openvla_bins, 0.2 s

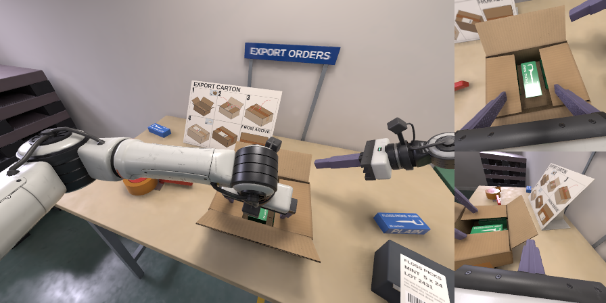R 289 39 562, -65 15 74, 61 -48 63, 0. L 79 144 482, 15 45 88, 94 22 -27, 128. Base. Head 4 38. Camera 1372, 0 -79 -61

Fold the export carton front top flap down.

130 123 151 134 119 131 1 128 128 128 128 128 128 254 128 128 128 128 128
